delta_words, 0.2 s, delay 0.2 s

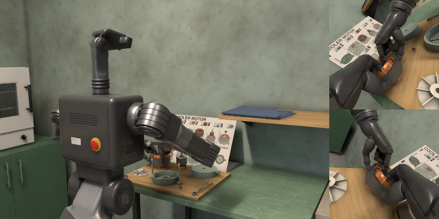R -29 529 1679, -7 94 32, -19 -33 93, 12, tips 16 29 124, 16 68 126, 7 45 63, -10 42 57, -22 41 51. L -88 529 1718, 32 95 5, -93 33 -16, 11, tips 16 -30 124, 16 -69 125, 6 -44 63, -9 -41 57, -21 -41 52. Base. Camera 595, 0 15 99, 100 2 0

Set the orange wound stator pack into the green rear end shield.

R up 71 near 1 tipaway 2 close 12t503534485i505463483m500500500r500500500l500500499 L up 71 tipaway 1 tipright 1 close 11t504466485i506537484m500499499r499499499l500500500 B500500500
